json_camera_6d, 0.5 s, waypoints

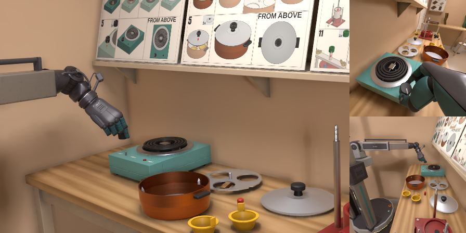R -163 52 1662, 36 73 58, 68 23 -70, 8, tips 17 27 122, 16 67 123, 7 32 70, -8 29 64, -17 31 56. Base. Camera 520, -8 -97 -22
{"arm": {"position": [-0.163, 0.052, 1.662], "rotation": [0.642, -0.644, 0.417, 0.680, 0.225, -0.698], "gripper": 0.008, "thumb": [0.017, 0.027, 0.122], "index": [0.016, 0.067, 0.123], "middle": [0.007, 0.032, 0.070], "ring": [-0.008, 0.029, 0.064], "little": [-0.017, 0.031, 0.056]}, "base": [0.000, 0.000, 0.000]}

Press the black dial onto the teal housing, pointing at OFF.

{"arm": {"position": [-0.160, 0.069, 1.634], "rotation": [0.814, -0.549, 0.190, 0.368, 0.234, -0.900], "gripper": 0.000, "thumb": [0.018, 0.045, 0.116], "index": [0.017, 0.050, 0.119], "middle": [0.007, 0.032, 0.070], "ring": [-0.008, 0.029, 0.062], "little": [-0.017, 0.031, 0.056]}, "base": [0.000, 0.000, 0.000]}
